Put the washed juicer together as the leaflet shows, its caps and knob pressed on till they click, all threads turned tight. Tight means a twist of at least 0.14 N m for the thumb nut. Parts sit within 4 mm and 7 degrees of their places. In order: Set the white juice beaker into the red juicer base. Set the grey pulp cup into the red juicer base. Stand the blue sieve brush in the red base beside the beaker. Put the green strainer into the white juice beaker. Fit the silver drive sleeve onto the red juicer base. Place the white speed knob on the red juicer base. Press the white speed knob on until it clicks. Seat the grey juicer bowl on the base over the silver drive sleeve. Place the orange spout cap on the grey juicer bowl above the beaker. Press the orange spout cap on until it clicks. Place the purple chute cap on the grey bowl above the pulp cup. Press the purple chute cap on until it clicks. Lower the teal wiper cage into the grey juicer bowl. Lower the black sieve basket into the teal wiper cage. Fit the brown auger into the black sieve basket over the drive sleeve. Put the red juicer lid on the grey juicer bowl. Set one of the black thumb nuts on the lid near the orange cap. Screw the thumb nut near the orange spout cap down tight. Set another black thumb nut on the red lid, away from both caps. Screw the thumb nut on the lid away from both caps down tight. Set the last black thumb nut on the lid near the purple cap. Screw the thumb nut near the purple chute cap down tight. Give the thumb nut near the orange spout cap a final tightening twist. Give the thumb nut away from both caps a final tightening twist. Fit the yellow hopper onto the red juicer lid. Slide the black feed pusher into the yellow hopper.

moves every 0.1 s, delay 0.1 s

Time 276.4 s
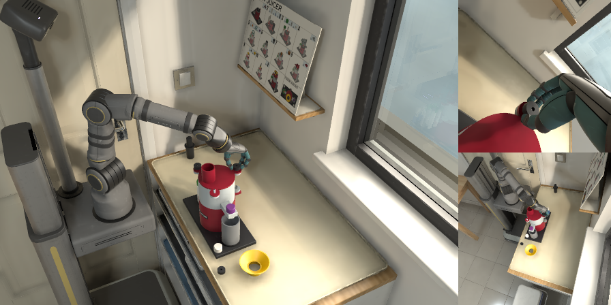C538 R506736531499600501596501527019t512524604i518555605m503557604e406677528

R500500501499556500500
R501500501499556500500
R501499500499558500500
R501499500499561500500
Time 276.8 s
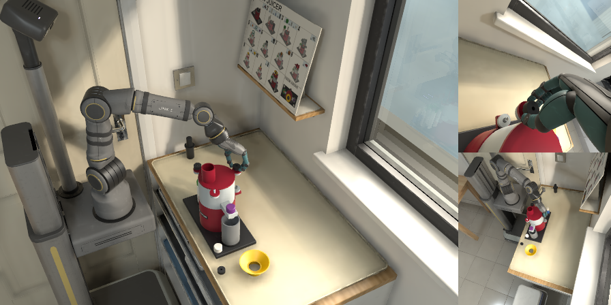C538 R506736531499600501594501467019t512525603i518556605m503557604e403677532

R501499499498564500500t504509498i499489497m501495499e551511479
R501499499498566500500
R501499499498567500500
R500499500499567500500
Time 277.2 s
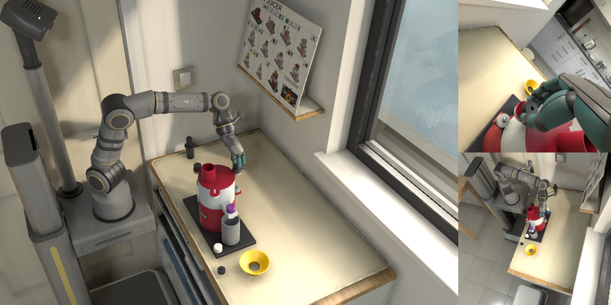C538 R506736531500600501545501411019t514524604i519556605m504556605e419680526

R499500500499558501500
R499500500499537501500
hold
Rt500511497i499491498m500498499
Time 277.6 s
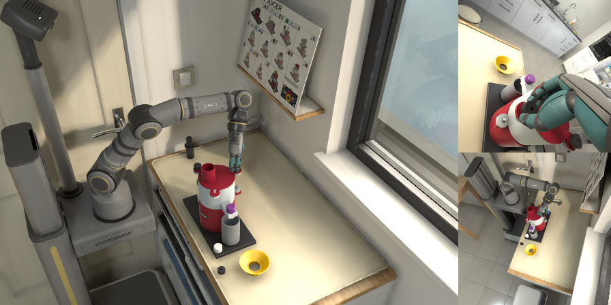C538 R506736531501600501476501403019t515524604i518555605m504556605e437690527

hold
hold
R500499501500498500500t500507498i499494498
R500499501500496500500t500501500i500499500m500499500
R499499501500487500500t500499500i500501500m500501500
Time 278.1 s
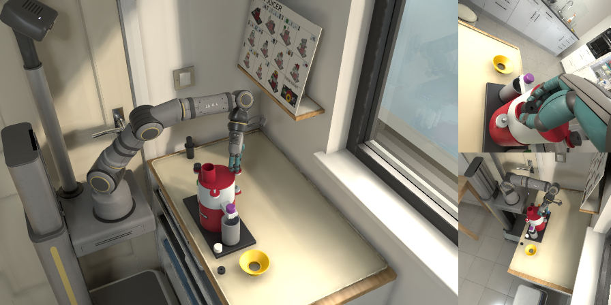C538 R506736531500600500474500404019t515524604i518556605m504556604e438690527

R499499500500475501500t500498500i500501500m500501500
R499499500500458500500t500498500i500502500m500502500e464478493
R500500500500445500500t500497500m500503500
R499500500500437500500i500501499m500502500
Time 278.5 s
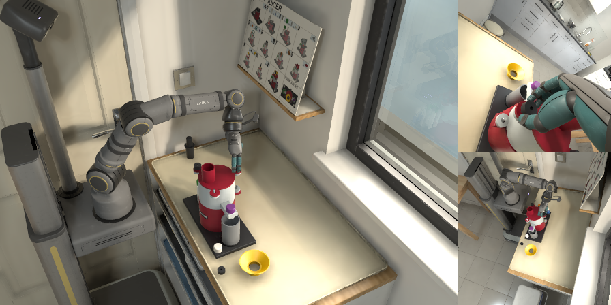C538 R506736531500600500500500400023t515522604i519558606m504557605e432686526

R499500501500435500500t500498500
R499500501500435500500t499499500i500501500
R500500501501437500500t499499500
R501499500500440499500i499500500
